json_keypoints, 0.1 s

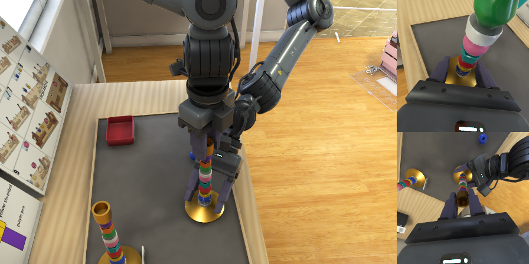R 538 -80 211, 0 0 -100, -40 92 0, 28. L 543 -85 36, 51 -63 -59, -77 -64 1, 61. Base. Camera 973 -292 738, -64 29 -71, 41 91 0
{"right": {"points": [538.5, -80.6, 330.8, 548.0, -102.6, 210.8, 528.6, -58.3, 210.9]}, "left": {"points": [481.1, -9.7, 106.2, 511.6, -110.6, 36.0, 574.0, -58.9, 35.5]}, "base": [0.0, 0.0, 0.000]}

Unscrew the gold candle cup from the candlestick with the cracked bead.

{"right": {"points": [536.7, -81.4, 330.8, 543.9, -88.2, 210.8, 529.0, -74.4, 210.8]}, "left": {"points": [477.4, -7.3, 94.9, 506.9, -105.8, 21.2, 568.5, -54.7, 21.1]}, "base": [0.0, -0.2, 0.000]}
